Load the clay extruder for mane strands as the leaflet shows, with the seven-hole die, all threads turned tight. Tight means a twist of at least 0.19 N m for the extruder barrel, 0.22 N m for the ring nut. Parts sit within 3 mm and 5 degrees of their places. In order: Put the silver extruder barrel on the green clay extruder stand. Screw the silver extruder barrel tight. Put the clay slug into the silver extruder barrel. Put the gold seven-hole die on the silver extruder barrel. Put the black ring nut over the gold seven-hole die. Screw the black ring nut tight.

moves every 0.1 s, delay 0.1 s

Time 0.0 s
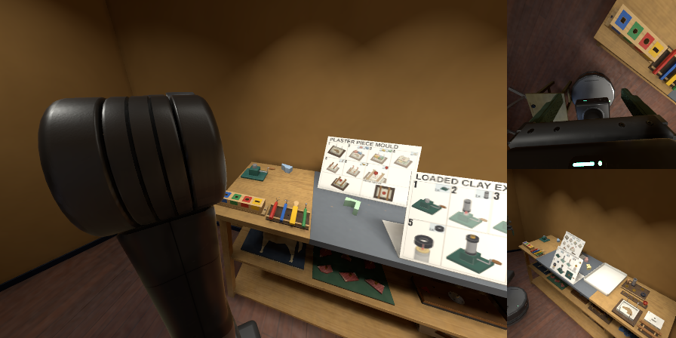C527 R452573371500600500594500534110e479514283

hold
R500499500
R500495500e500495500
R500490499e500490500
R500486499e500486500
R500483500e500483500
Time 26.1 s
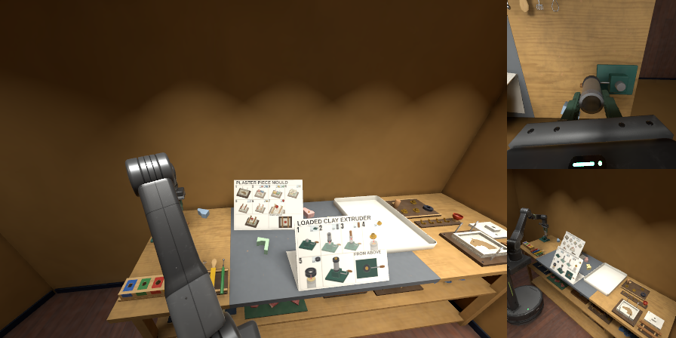C527 R396653426501600500403501475039e431555349

R486510503501488500500
R496506501500494500500
hold
hold
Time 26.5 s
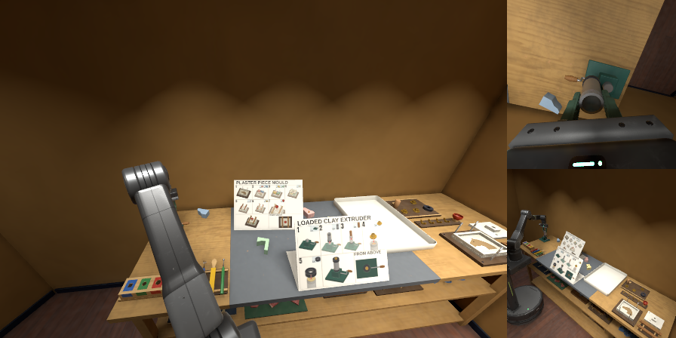C527 R388657428501600500410501457039e426562351

R501498499
hold
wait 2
R502498500
hold
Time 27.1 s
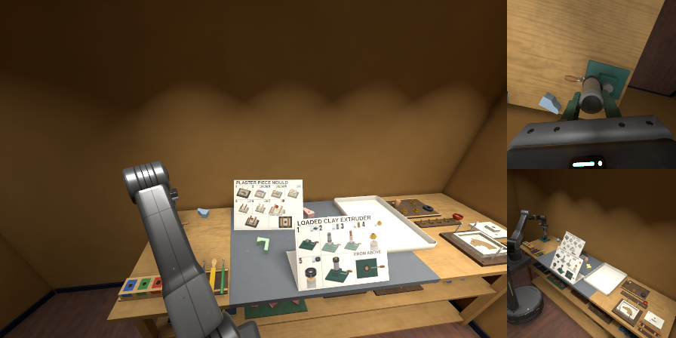C527 R388657428501600500410500457039e426562351

hold
hold
R488499500500499500500
R475499501500497500500
R470502501500496500500
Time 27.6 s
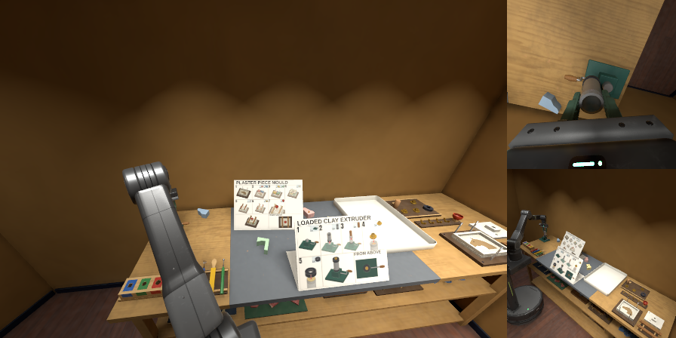C527 R386657428500600500410500457039e425563352

R473504501501497501500
R483507500501498501500
R495510499
R500511500
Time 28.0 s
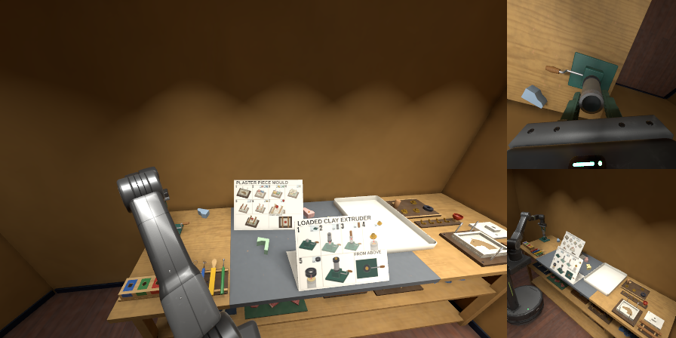C527 R375659429500600500412501452039e419570352

R501510500
R501510499
R501511499500504500500
R501507499500523500500
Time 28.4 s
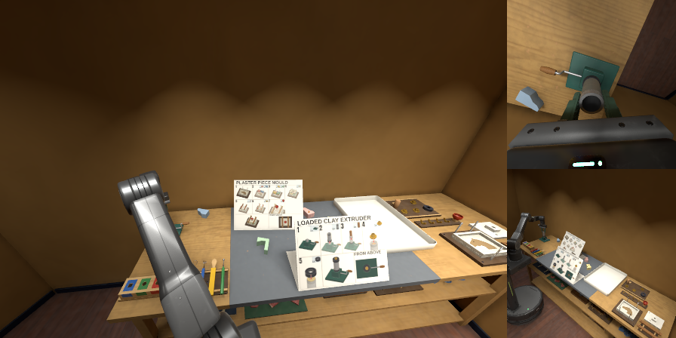C527 R374664429500600501412500452039e418573353

R501501499500544501500
R501501499500553500500
R501501499500554500500
R501501499500554500500
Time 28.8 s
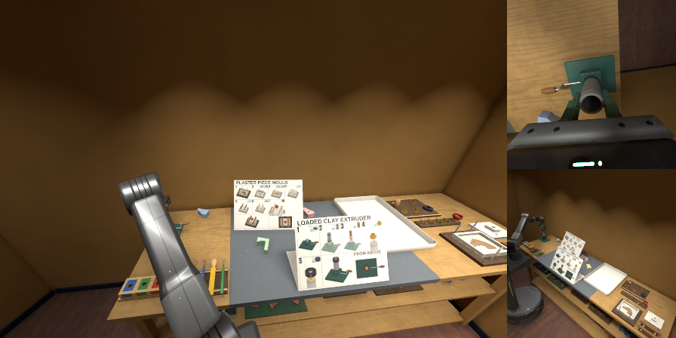C527 R374666429500600500400500506039e417574354

R501501499500555500500
R501501499500555500500
R501501499500555500500
R501501499500555500500
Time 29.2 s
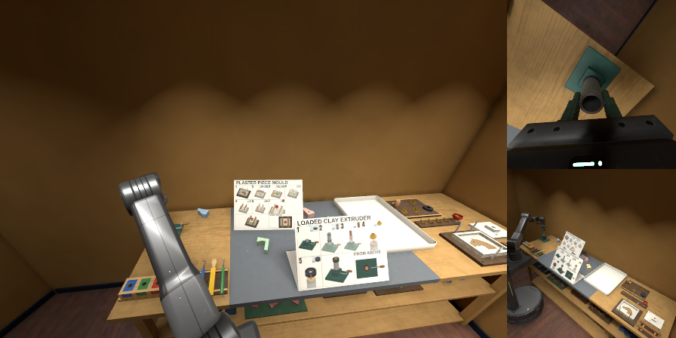C527 R374666429500600500437500578039e417574354

R501501499500555500500
R501500499500555500500
R501500499500555500500
R501500498500555500500
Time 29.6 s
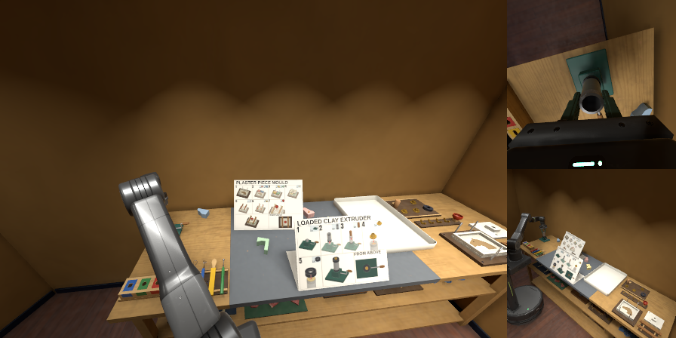C527 R374666429500600500516500599039e417574354

R501500498500554500500
R501500498500554500500
R501500498500555500500
R501500498500555500500
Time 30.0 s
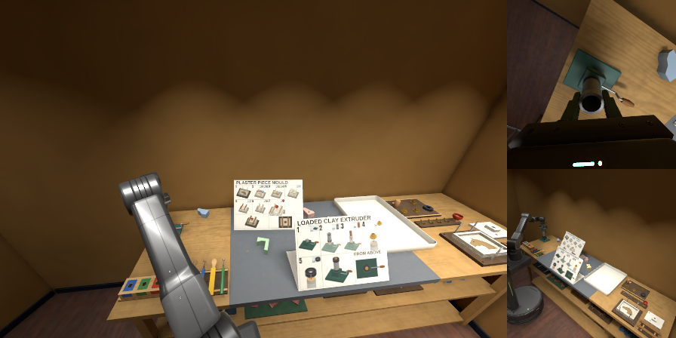C527 R374666429500600500584500555039e417574354

R501500498500554500500
R501500498500554500500
R500500498500555500500
R500500498500555500500
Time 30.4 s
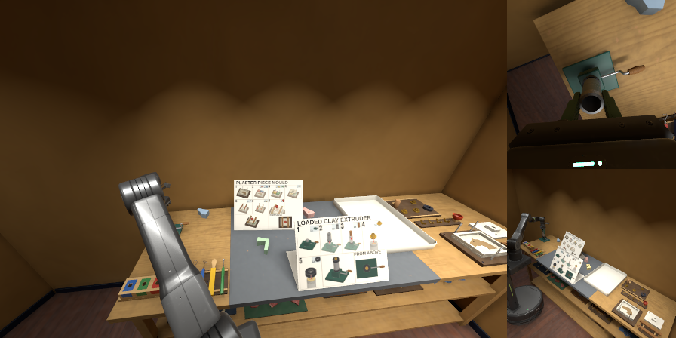C527 R374666429500600500597500475039e418574354

R500500498500555500500
R500500498500555500500
R500500499500554500500
R500500499500554500500
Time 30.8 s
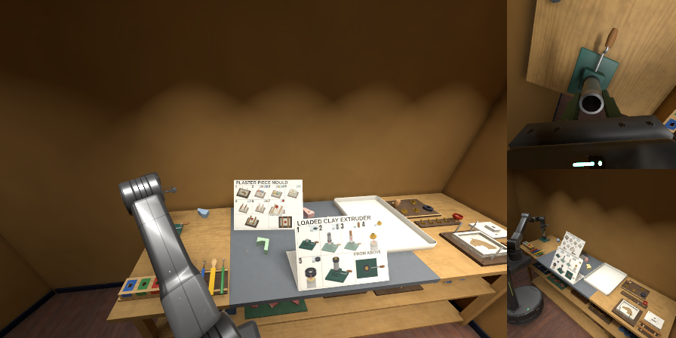C527 R374666429500600500545500411039e417574354

R500500499500555500500
R500500499500555500500
R500500499500551500500
R500500499500531500500
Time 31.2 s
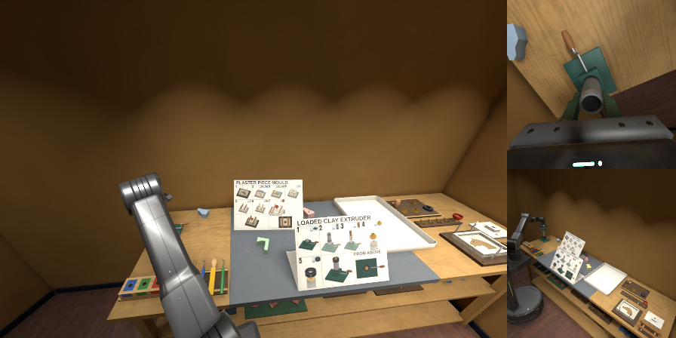C527 R374666429500600500464500407039e417574354

R500500499500510500500
hold
R500500499500500500500
R500500499500500500514
hold
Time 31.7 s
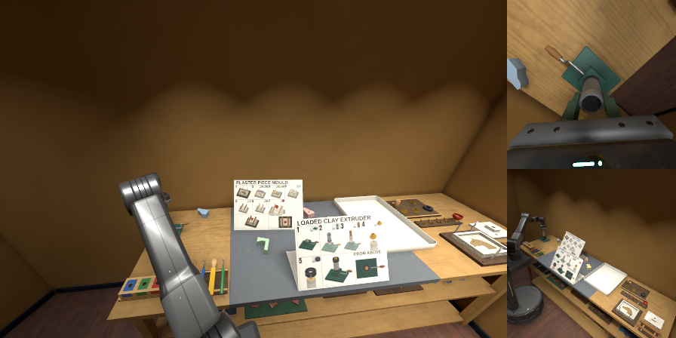C527 R374666429500600500440500420039e417574354

hold
hold
hold
hold
R501498499500496500500
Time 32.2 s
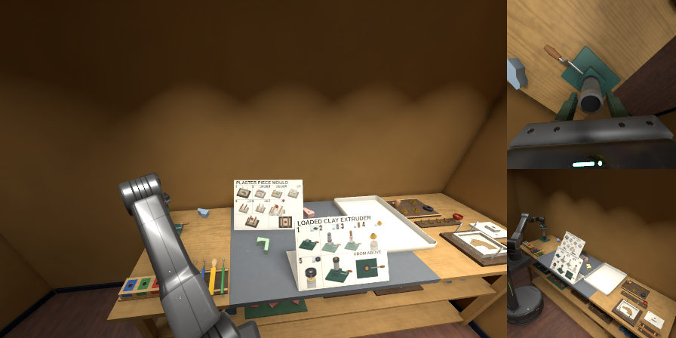C527 R374667429500600500440500420053e417574354

R501498499500477500500
R501499499500456500500
R502499500500447500500
R502499500500446500500
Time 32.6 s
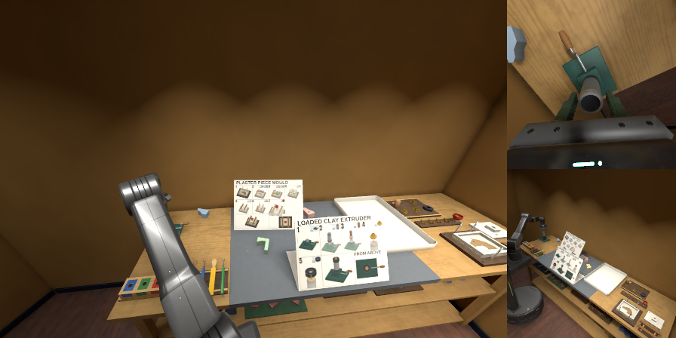C527 R374667429500600500481500402053e417574354

R501499499500446501500
R501499499500446501500
R502499499500446500500
R501499499500446500500
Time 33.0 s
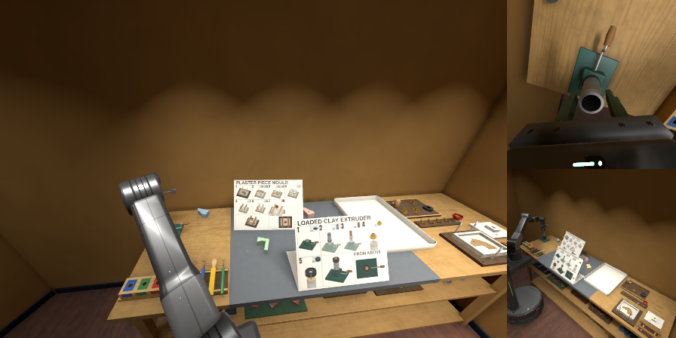C527 R374666429499600500560500420053e418574354

R501499499500445500500
R501499500500445500500
R501499500500446500500
R502499499500446500500
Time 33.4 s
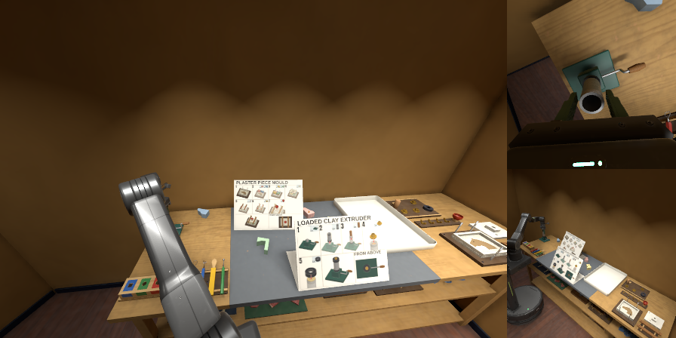C527 R374666429500600500600500491053e418574354

R502499499500446500500
R501498499500446500500
R501499499500446500500
R501499500500445500500
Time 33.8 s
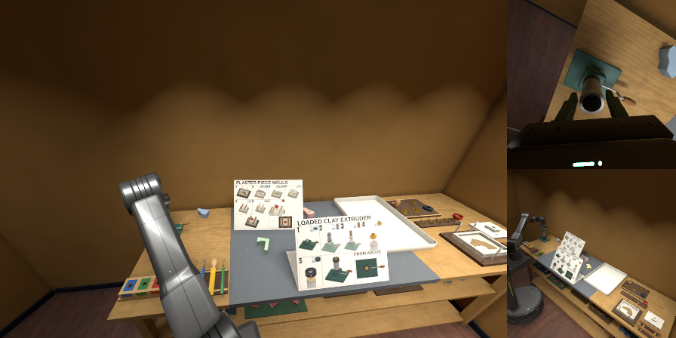C527 R374666429500600500574500568053e418574354

R501499500500445500500
R501499499500446500500
R502499499500446500500
R502499499500446500500
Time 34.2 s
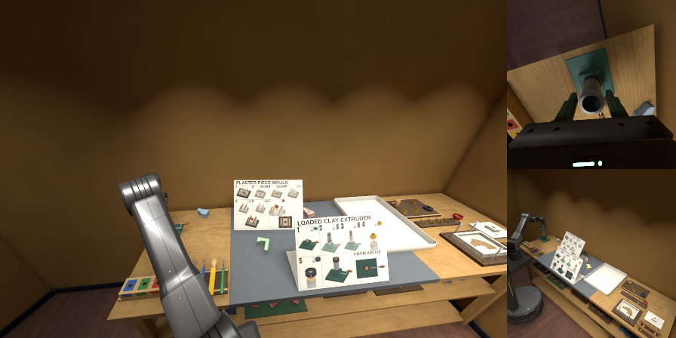C527 R374666429500600500499500600053e417574354

R501499499500446500500
R501499499500449500500
R501499500500469500500
R501499500500490501500
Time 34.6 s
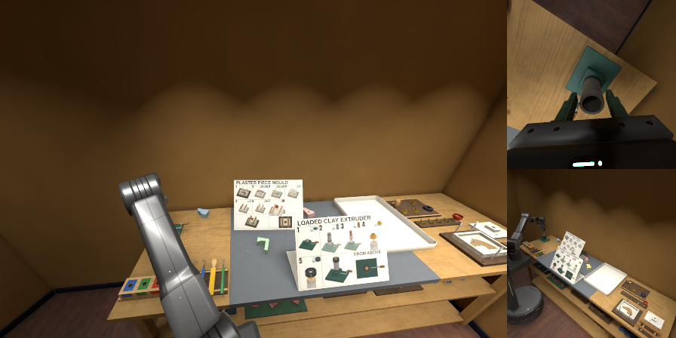C527 R375666429501600500430501571053e417574354

hold
R501498499500500500477
hold
R501499499
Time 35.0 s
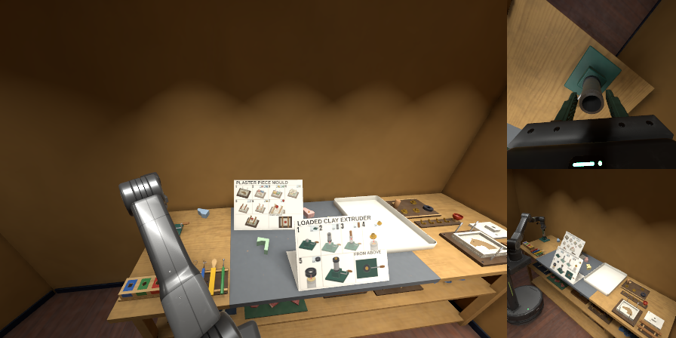C527 R374666429500600500427501569053e417574354

hold
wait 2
R502500499500504500500
R502500499500523500500
R502500499500544500500
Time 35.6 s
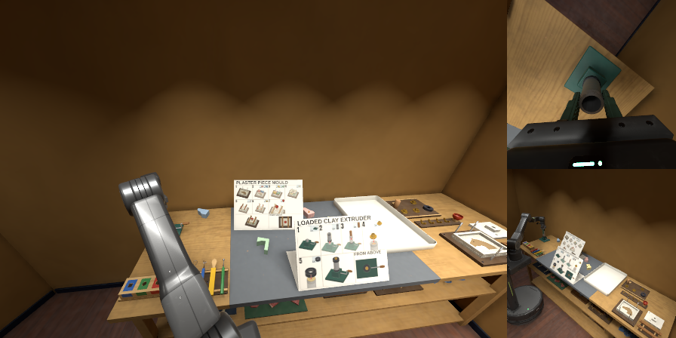C527 R374666429500600500429500570039e417574354

R502500499500553500500
R502500499500555500500
R502500499500555500500
R502500499500555500500
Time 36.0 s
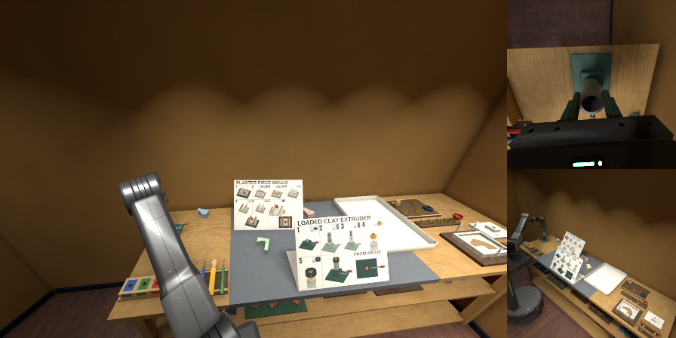C527 R374666429500600500495500600039e418574354

R502500499500555500500
R502500499500555500500
R502500498500555500500
R502500498500555500500
